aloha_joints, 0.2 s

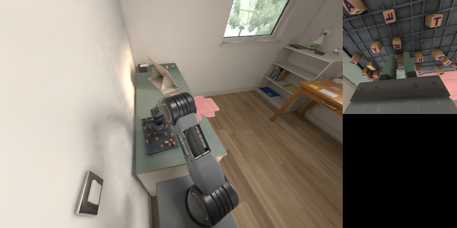R joints -16 45 95 0 40 -79, 530 137 50, 0 0 -100, 100 9 0, 21. Torso joints 517. Base. Head -11 46. Camera 19 150 746, 68 -14 -72, -20 -98 0
[-0.283, 0.791, 1.663, 0.000, 0.690, -1.379, 0.22, 0.517, 0.000, 0.000, 0.000, -0.201, 0.800]

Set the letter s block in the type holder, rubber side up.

[-0.282, 0.813, 1.656, 0.001, 0.674, -1.380, 0.22, 0.517, 0.000, 0.000, 0.000, -0.202, 0.798]
